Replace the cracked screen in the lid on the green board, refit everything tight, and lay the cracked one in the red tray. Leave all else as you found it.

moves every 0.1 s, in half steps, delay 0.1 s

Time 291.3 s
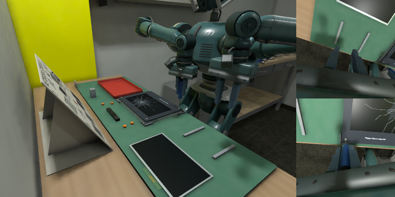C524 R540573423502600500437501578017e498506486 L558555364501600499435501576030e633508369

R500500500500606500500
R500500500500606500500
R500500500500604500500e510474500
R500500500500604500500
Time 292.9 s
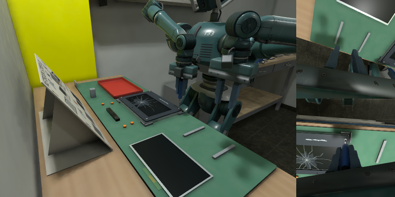C524 R540573423501600500569499428017e507488486 L558556364501600499435501576030e633508369

R500502500500598500500
R498510500500562500500
R498520500500514500500
R500516500500460500500
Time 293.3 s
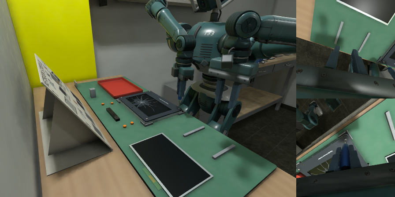C524 R540575423501600500521499402017e511484485 L558556364501600499435501576030e633508369

R500512500500418500500
R500512500500396500500
R500512500500392500500
R500512500500392500500
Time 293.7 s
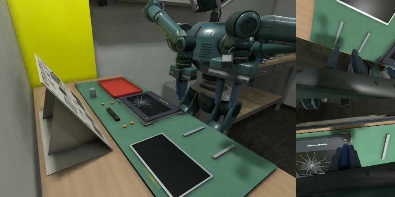C524 R540575423501600500572499430017e508488485 L558556364501600499435501576030e633508369

R500512500502392500500e482528499
R500512500502392500500e484526499
R500512502500392498500e482528501
R500512502500394498500
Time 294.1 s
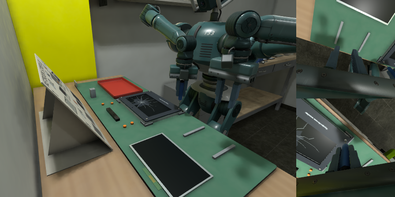C524 R540575423501600500600499502017e504493485 L558555364501600499435501576030e633508369

R500512500500394500500
R500512500502392500500
R500512500502392500500
R500512500500392500500
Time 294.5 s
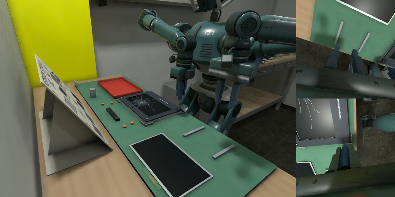C524 R540574423501600500569499572017e501498485 L558556364501600499435501576030e633508369

R500512502500394498500
R498512500500394498500
R500512500502392500500e494522498
R500512500502392500500e496518498
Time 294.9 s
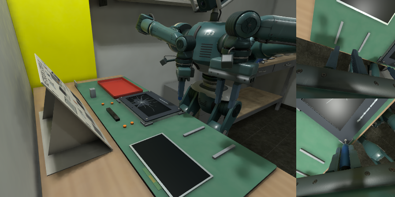C524 R540574423502600500498501600017e499503485 L558555364501600499435501576030e633508369

R500512500500392500500e494518500
R500512500500394500500
R500512500500392500500
R500512500500392500500
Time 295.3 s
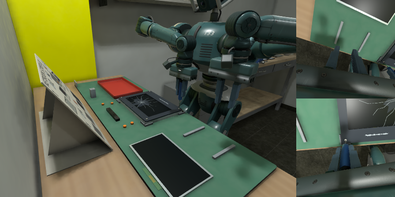C524 R540574423501600500428501569017e498506485 L558555364501600499435501576030e633508369

R500512500500394500500
R500512500500394500500
R500512500502400500500
R500512500502436498500
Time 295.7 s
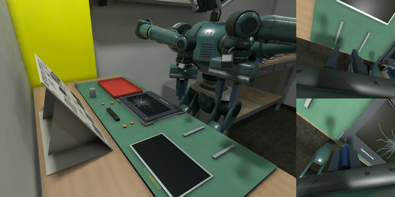C524 R540574423501600500401501490017e497510485 L558555364501600499435501576030e633508369

hold
R500512500500494500500
hold
R500510500
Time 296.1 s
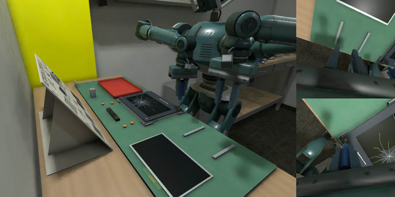C524 R540574423501600500402501479017e497510485 L558555364501600499435501576030e633508369

R500500500
R500490500500506498500
R500488500500542498500
R500492500500582500500e504478502
R500498500500602500500
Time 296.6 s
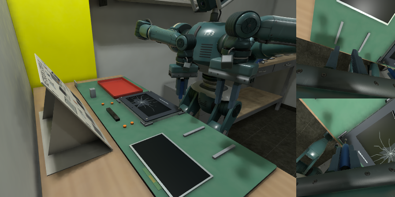C524 R540573423502600500400502493017e497509485 L558556364501600499435501576030e633508369

R500500500500604500500
R500502500500604500500
R498502500500604500500
R500500500498606500500
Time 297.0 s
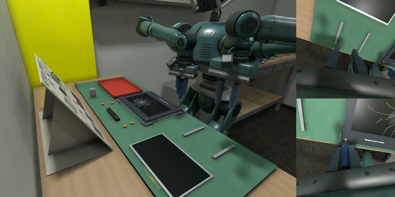C524 R540573423501600500430501571017e498505485 L558556364501600499435501576030e633508369

R500498500498604500500
R500500500500604500500
R500500500500604498500e508478500
R500500500500606498500
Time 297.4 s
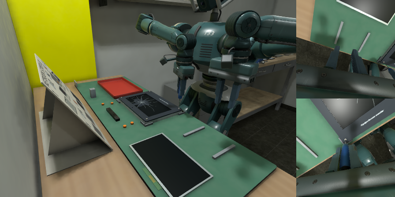C524 R540573423501600500491500600017e499502486 L558556364501600499435501576030e633508369

R500500500500606500500
R500500500500604500500
R500500500500604500500
R500500500500604500500
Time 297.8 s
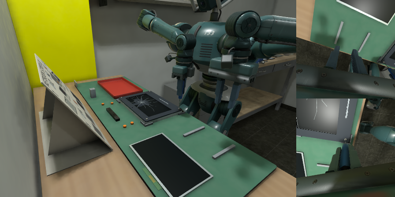C524 R540573423502600500565499576017e501498486 L558556364501600499435501576030e633508369

R500500500500604500500
R500500500500604500500e518472499
R500500500500604500500
R500500500500606500500
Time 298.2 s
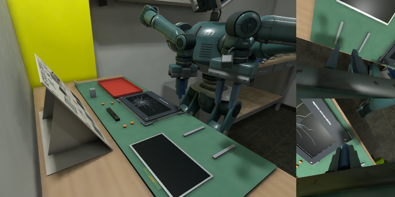C524 R540573423502600500600498499017e505491486 L558556364501600499435501576030e633508369

R500500500500606500500
R500500500500604500500
R500498500500604500500
R500498500500604500500
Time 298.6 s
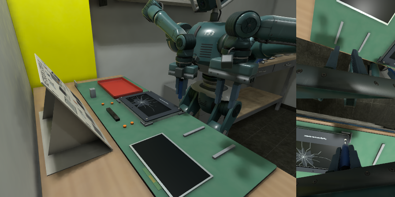C524 R540573423502600500569499428017e509486485 L558556364501600499435501576030e633508369

R500502500500598500500
R500512500500562500500
R500520500500514500500e496512494
R500516500500458500500e474530499
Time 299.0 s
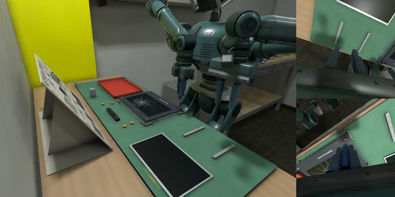C524 R540575423501600500520500402017e512484485 L558556364501600499435501576030e633508369

R500512500500416500500
R500512500502398498500
R500512500502394498500
R500512502500392500500
